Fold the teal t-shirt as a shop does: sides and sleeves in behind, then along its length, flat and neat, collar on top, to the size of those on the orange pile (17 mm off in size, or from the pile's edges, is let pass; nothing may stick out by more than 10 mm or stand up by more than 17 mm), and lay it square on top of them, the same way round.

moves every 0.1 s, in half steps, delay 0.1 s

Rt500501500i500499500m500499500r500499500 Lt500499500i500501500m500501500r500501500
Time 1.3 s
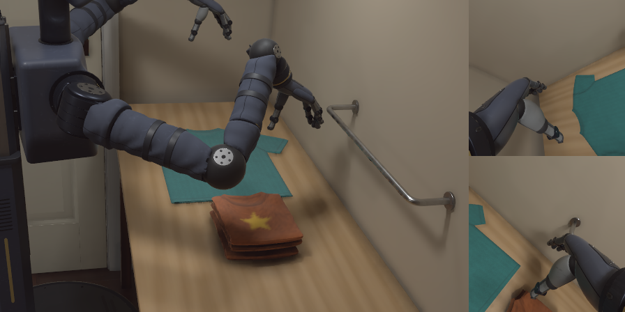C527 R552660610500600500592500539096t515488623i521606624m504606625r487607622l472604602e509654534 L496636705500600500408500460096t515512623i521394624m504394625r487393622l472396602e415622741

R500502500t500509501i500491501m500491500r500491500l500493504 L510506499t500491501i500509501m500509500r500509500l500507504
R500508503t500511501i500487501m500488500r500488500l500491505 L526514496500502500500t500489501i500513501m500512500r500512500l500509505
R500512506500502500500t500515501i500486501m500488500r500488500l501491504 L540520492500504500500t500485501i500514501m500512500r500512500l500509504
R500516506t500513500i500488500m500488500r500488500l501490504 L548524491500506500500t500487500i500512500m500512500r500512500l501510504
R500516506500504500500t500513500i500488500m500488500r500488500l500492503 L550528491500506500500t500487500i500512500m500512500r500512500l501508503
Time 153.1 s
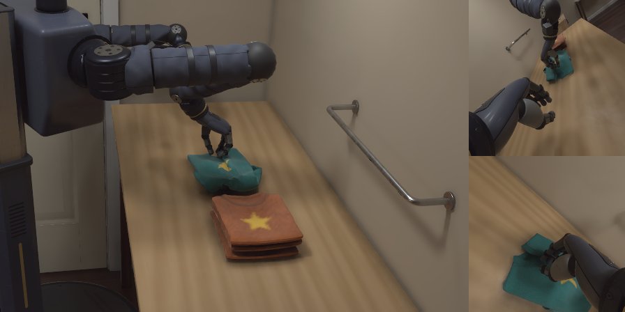C527 R504705653500600500597500523006t515537624i521557626m504557625r487558622l472560609e525616594 L483690715513597478450526582020t515470624i521436625m504435626r488435622l472433609e391652734

R500512497
R500512497
R500510497
R500510497
R502512499
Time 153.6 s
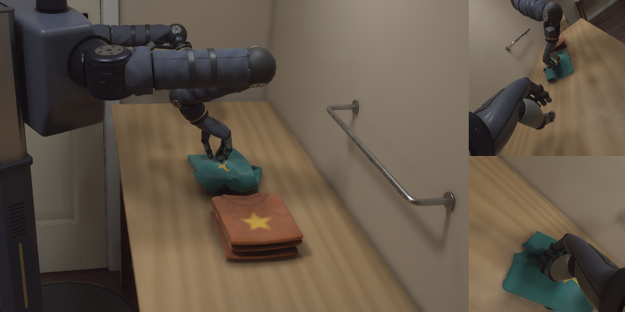C527 R505708652500600500597500523006t515537624i521557626m504557625r487558622l472560609e525619594 L483690715513597478450526582020t515470624i521436625m504435626r488435622l472433609e391652734

R502510499
R499506498
hold
hold
R500500500t500499500i500501500m500501500l500501500
Rt500490500i500509500m500509500r501510500l500509500
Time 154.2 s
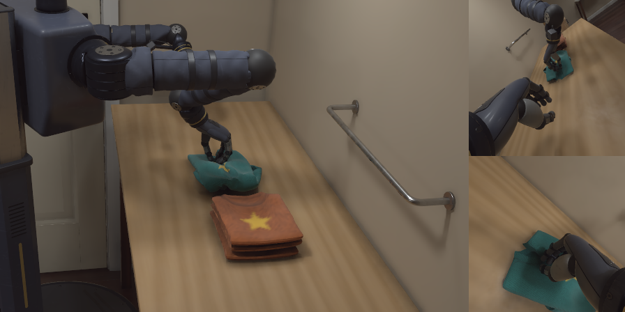C527 R505710652500600500597500523006t515537624i521557626m504557625r487558622l472560609e525620594 L483690715513597478450526582020t515470624i521436625m504435626r488435622l472433609e391652734

Rt500482500i500517500m500517500r501516499l500516500
Rt500475500i500523500m500524500r502530498l501520501
Rt500473500i500527500m500525500r502537496l497526499
Rt500472500i500527500m500526500r502534496l500522497
Rt500477499i500523499m500523500r500523498l501516495
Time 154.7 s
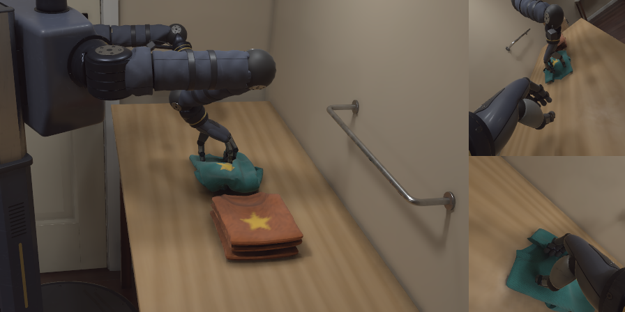C527 R505710652500600500597500523062t515509625i521586626m504585625r489593620l471588610e525620594 L483690715513597478450526582020t515470624i521436625m504435626r488435622l472433609e391652734

Rt500485499r498506502l502509496
Rl500508496
Rr499497503
Rm500501500
Rr500499501
hold
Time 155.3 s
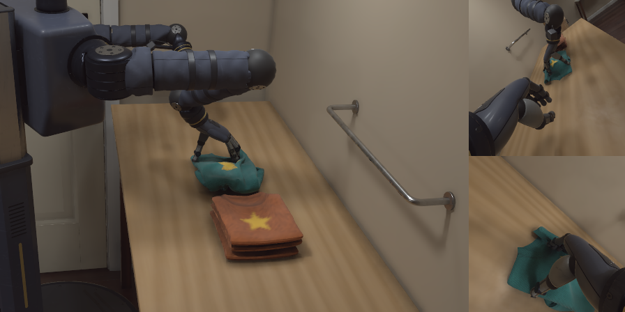C527 R505710652500600500597500523096t515489624i521604625m504604625r488605622l472602604e525620594 L483690715513597478450526582020t515470624i521436625m504435626r488435622l472433609e391652734

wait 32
R500486500t500508501i500495501m500495500r500495500l500496502 Lt500506500i500494500m500495499r500495500l500495500
R500472500t500514501i500488501m500488500r500488500l501490504 Lt500507500i500493500m500494499r500493500l500494500
R500462500t500514500i500488500r500488500l500490505 Lm500495500r500494500
R500462500t500511500i500490500m500488500r500488500l500488503
R501472502500494500500t500511500i500491500m500488500r500488500l500487501
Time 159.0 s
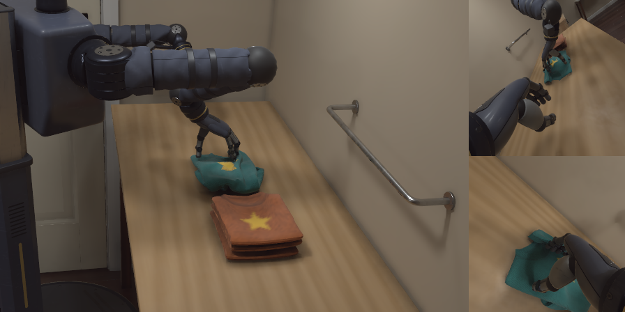C527 R505705652500600500597500523077t515502625i521593626m504594625r488595622l473592608e525618592 L483690715513597478450526582031t515476624i521430625m504430625r488429622l472428609e391652734

R505486503500486500500t500514500i500489500m500488500r500488500l500488500 L500500497
R505492503500482500500t500513500i500490500m500488500r500488500l500489500 L501502489503500500500
R507492505500480500500t500510500i500490500m500488500r500488500l500496500 L503504479
R510490505500478500500t500498500i500499500m500499500r499494500l500499500 L504506470504500502500
R510490505500476500500t501516496i500490498m500495498r499495500l500498500 L504506465503500503500
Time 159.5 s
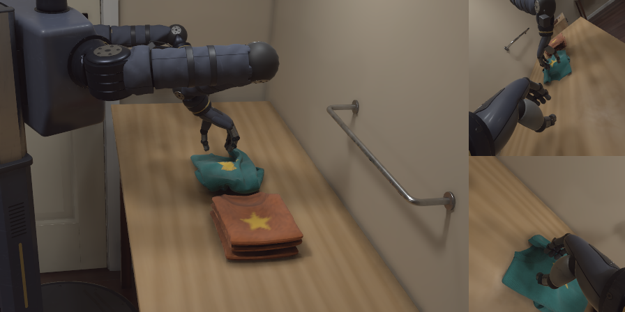C527 R506701653500600500594500535044t515519625i521578626m504576626r488577622l473575609e526614588 L484690713513597479450525583033t515477624i521429625m504429625r487429622l472427609e391652734

R509490508500474500500t500502500i500495500m500497500r500497500 L506506464505500503500
R511490509500472500500t500503500i500495500m500495500e504506462 L505506459505500503500e506496500
R513490510500472500500t500508499i500495499m500497500 L505506456505500503500e506494500
R513492510500470500500t502526492i499486496m500493498 L505508454505500503500
R516492513502468499500t500498500i500500501m500499500 L506508452505500503500
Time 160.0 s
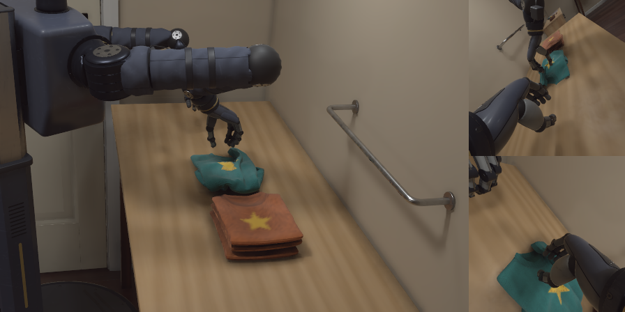C527 R509698655500600500583500556031t515525624i521571625m504571625r488571622l473573609e526613579 L485692703510598483449519584033t515477624i521429625m504429625r487429622l472427609e392652733

R515492514501468502500t499489502i500504501m500501501e500504466 L505508451505500503500
R516492515501470502500e501510465 L507508449505500503500
R519494516500470500500i500503500 L507510449505500503500
R520496514500468500500m500501500 L507508449505500503500
R517496517500468500500 L507508449505500503500
